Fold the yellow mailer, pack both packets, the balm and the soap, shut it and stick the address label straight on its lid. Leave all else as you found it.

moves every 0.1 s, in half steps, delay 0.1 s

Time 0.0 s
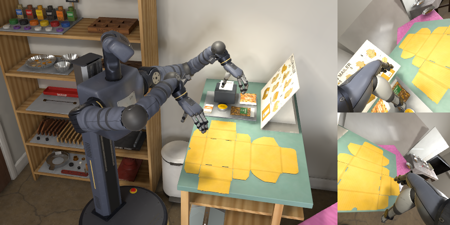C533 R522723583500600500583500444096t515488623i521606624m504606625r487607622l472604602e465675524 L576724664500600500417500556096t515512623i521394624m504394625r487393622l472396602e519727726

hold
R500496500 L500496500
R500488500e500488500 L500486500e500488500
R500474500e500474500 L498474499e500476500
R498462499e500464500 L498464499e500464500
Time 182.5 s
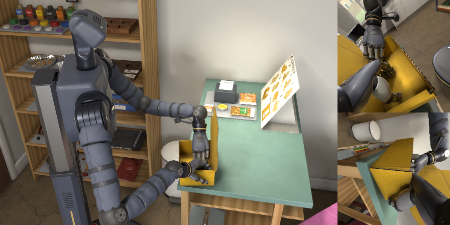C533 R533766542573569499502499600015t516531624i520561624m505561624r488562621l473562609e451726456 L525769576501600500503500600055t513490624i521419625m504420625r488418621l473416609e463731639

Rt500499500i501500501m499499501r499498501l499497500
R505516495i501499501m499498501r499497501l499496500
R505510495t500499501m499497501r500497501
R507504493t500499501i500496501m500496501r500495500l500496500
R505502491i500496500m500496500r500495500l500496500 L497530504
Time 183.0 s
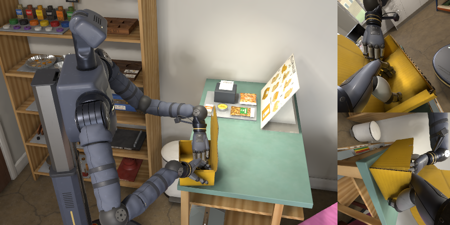C533 R533765541573569499502499600015t515530624i521560625m504560625r487559622l472558609e451726455 L525769576501600500503500600055t513490624i521419625m504420625r488418621l473416609e463732639

R505502491i500495500m500495500r500495500l500496500
R505504491t500503499i500498499m500499499r500499500l500497500
Rt501513497i500493498m500497498r500497499
Rt502525491i499486494m500493496r501495498l501499500
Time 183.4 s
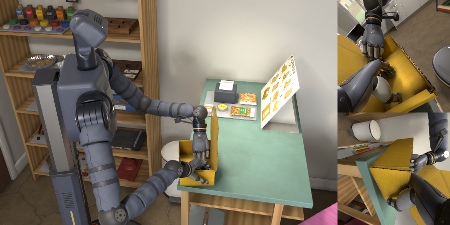C533 R533765541574567499502499600013t515529624i521557626m504557626r487556622l472554609e451726455 L525769576501600500503500600055t513489624i521419625m504419625r488418621l473416609e463732639

Rt504535484i498479491m501489495r501494497l501498499
Rt504535482i498478489m501489494r501493497l501497499
R503506492500500500500t504535482i496481491m501490495
R503506490
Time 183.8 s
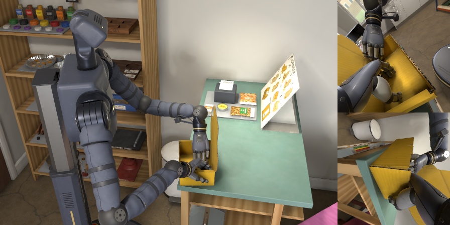C533 R533765541574567499502500600003t516536623i526553625m504554624r488555622l473554609e451726455 L525769576500600500503500600055t514490624i521419625m504419625r488418621l473416609e463731639

Ri496480491
hold
hold
R505510491
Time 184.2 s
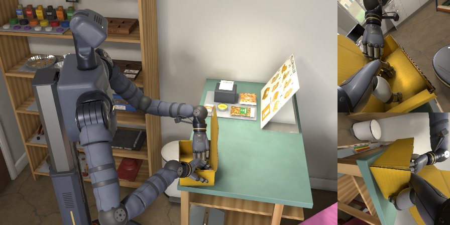C533 R533765541574567498502500600004t515536623i521554625m504555625r487555622l472555609e451725455 L525769576500600500503500600055t514490624i521419625m504419625r488418621l473416609e463731639

R505514491
R505518491
R505522491
R505526493
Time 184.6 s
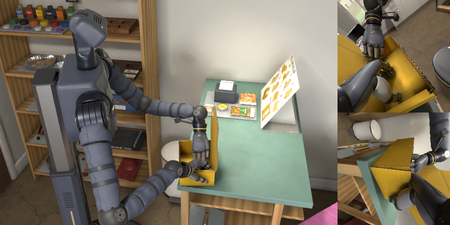C533 R533765541574567498502500600003t515536623i520554625m504555625r487555622l472554609e451726455 L525769576501600500503500600055t513489624i521419625m504419625r488418621l473416609e463731639

R505528493
R505530495 L497530506
R507530495
R507530495
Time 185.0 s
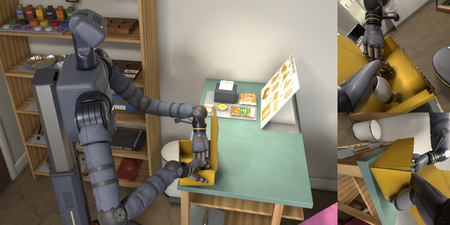C533 R533765541574568498503500600003t513536623i520553625m504554624r487555622l471554609e451726455 L525769576501600500503500600055t513489624i521419625m504419625r488418621l473416609e463731639

hold
hold
hold
R506530497t503519493i500490496m500495498r501497499l501499500
R506530499t500501500i500499500m500499500r500500501l501500500
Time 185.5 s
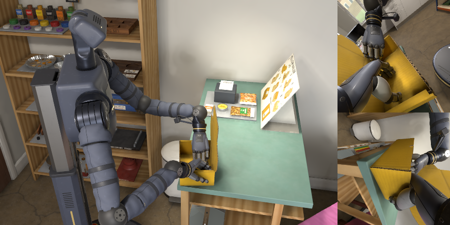C533 R533765541573568498503500600003t513535623i520553625m504554624r487555622l471554609e451726455 L525769576501600500503500600055t513489624i521419625m504419625r488418621l473416609e463732639

R506532499t500499500i500502500m500502500r500502500l500502500
R506530501t501498500i500503500m500503500r500503500l500502500
R506528499t501498499i500505500m500505500r500505499l500505500
R506524497t502498499i500508500m500506500r500508500l500506500
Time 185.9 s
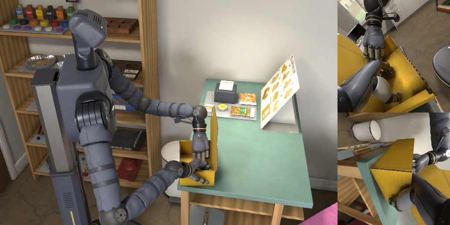C533 R533766542573569499502499600010t512530624i520555625m504556624r487557622l471556609e451726456 L525769576501600500503500600055t513489624i521419625m504419625r488418621l473416609e463732639

R505514491t503499500r500506500l500507500 L497530504
R506504487m500504501l501506500
R506500489t501501501i501502500l501504500
R506496489t500502501
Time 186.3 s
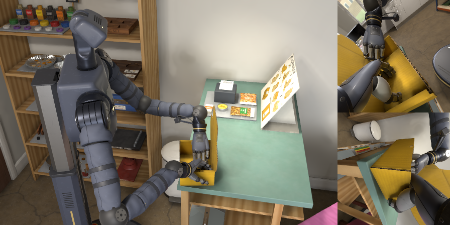C533 R533766541573569499502500600018t515529624i520562625m504562625r487563622l472563609e451726455 L525769576501600500503500600055t513489624i521419625m504419625r488418621l473416609e463732639

hold
hold
L497530506
hold
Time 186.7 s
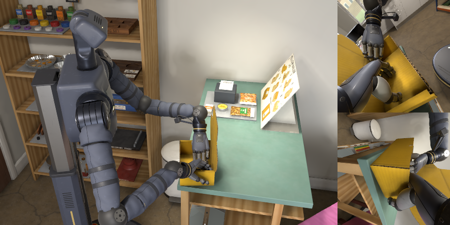C533 R533765540574567498503500600017t515531624i521563625m504563625r487563622l472565609e451725454 L525769576501600500503500600055t513490624i521419625m504420625r488418621l473416609e463732639

hold
Re516484486
Re536464475
Re542456474
Re542456478
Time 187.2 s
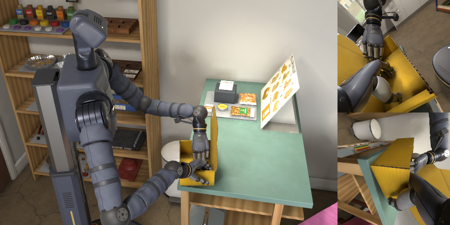C533 R533765540574567498503500600017t515531625i521563625m504563625r487563622l472565609e454722452 L525769576501600500503500600055t513490624i521419625m504420625r488418621l473416609e463732639

Re541458480
Re541458484
Re538458487
Re536460491
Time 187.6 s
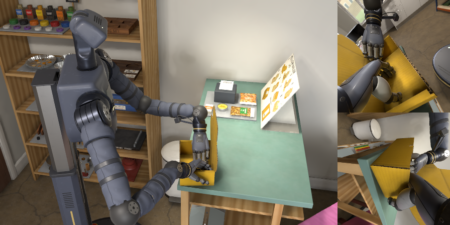C533 R533765540574567498503500600017t515531625i521563625m504563625r487563622l472565609e463713448 L525769576501600500503500600055t513490624i521419625m504420625r488418621l473416609e463732639

Re535462493
Re535462495
Re535462497
Re534464501
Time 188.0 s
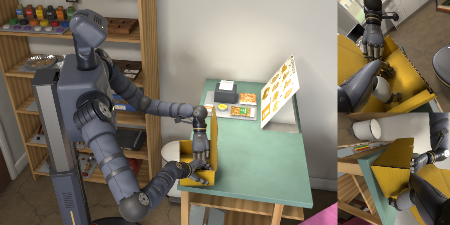C533 R533765540574567498503500600017t515531625i521563625m504563625r487563622l472565609e471704447 L525769576501600500503500600055t513490624i521419625m504420625r488418621l473416609e463732639

Re534464503
Re534464505
Re533462507
Re535462511
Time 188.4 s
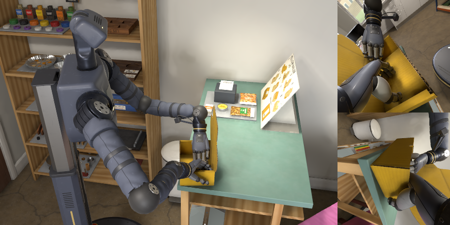C533 R533765540574567498503500600017t515531625i521563625m504563625r487563622l472565609e479696447 L525769576501600500503500600055t513490624i521419625m504420625r488418621l473416609e463732639

Re525474510
hold
hold
R527484508516502504500t500497500i500503500m500503500r500503500l500504500 L496500528i500502500m500502500r500509500l500509500
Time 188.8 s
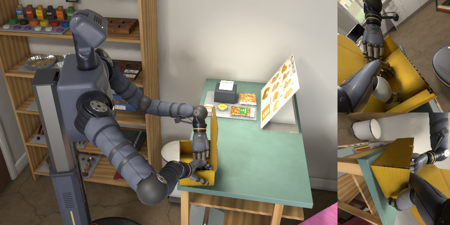C533 R533765540574567498503500600017t515531625i521563625m504563625r487563622l472565609e485690449 L525769576501600500503500600055t513490624i521419625m504420625r488418621l473416609e463732639

R550466515529504510500m500504500 L496474556t502490500i500507500m500505500
R560458521535504513500t500497500r500503500 L504466583t502477497i500515499m500509499r500507500
R560456521535506511500 L507478606t504464490i499521496m500512497r500504500l500503500
R565456509535510511500 L507492622t505467487i499523494m500516497r500507500l500507500
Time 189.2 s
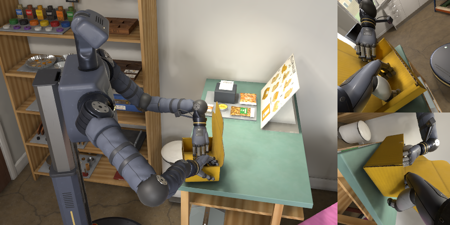C533 R541759544569572509505483598025t515528625i521566625m504569626r488572623l472573609e484691449 L525765585500600501503499600035t513475624i521426625m504424625r488426621l473424609e462730645

R575458496535514511500m499493498r499488498 L508498630t505482491i499520494m500516497
R585460484535518511500m499489497r499485497l499491500 L510500641500494502500t504500500i500514496m500511499
R500502498498500500500t500498500m498485495r497480497l499485500 L501500496500500500500t500542515i500493503m500499502
R489512480489502494500i498487499m498481494r495473495l499482500 L490508470t503550517
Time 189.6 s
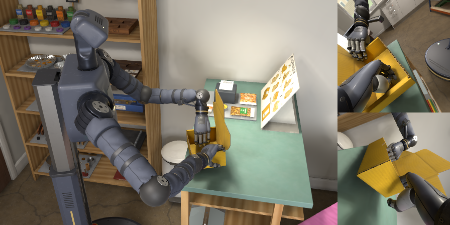C533 R547751555561574528506461592037t515527625i523577626m506581629r492588624l475583608e486695452 L529761604499600505505495600000t511434609i521443622m503435624r488433621l473431609e463725654

Ri498486499m498480493r496473494l499487499 Lt504558514
Ri499489499m499483493r498475493l500493499 Lt509545504i500496501
Rm500486494r499478492 Lt511529500
Ri500496499r499477492 Lt512519499
